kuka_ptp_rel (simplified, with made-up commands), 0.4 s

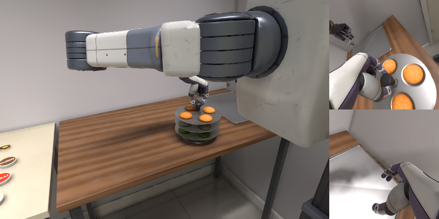R joints 101 39 -122 90 -109 90 -46, 589 -327 155, 0 0 -100, 17 -99 0, 66, tips 15 6 124, 24 87 126, 6 87 125, -10 40 66, -21 39 59. L joints 86 38 -100 114 89 -43 -14, 433 11 157, 1 0 -100, -6 100 0, 15, tips 15 -26 124, 18 -67 125, 6 -45 62, -10 -43 56, -22 -42 51. Torso joints 736. Base. Camera -208 463 484, 83 -38 -42, -43 -90 -3

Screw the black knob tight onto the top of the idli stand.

R: GRIP(66.1)
L: PTP_REL {A1 -4.55, A2 -8.63, A3 7.16, A4 -15.91, A5 22.15, A6 -23.91, A7 -50.52}
L: GRIP(0.2)
